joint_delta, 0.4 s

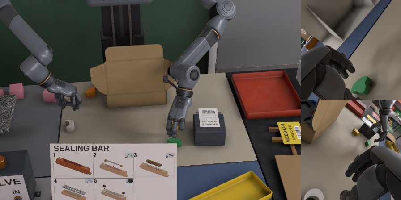R joints 56 78 -83 109 118 -38 -67, 466 -226 144, 0 0 -100, 7 100 0, 28, tips 17 24 124, 25 69 125, 6 69 125, -13 40 67. L joints 24 50 -56 96 29 -39 35, 566 179 75, -2 0 -100, -91 41 2, 53, tips 17 -9 124, 26 -79 125, 6 -78 125, -13 -40 66. Torso joints 829. Base. Camera 1887 3 1256, -79 5 -61, 8 100 -2

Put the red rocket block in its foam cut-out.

R500500500499501499499501t500500500i500501500m500500500r500500499 L504491497488498505497493t500493500i500503500m500502500r500500500 B500500500
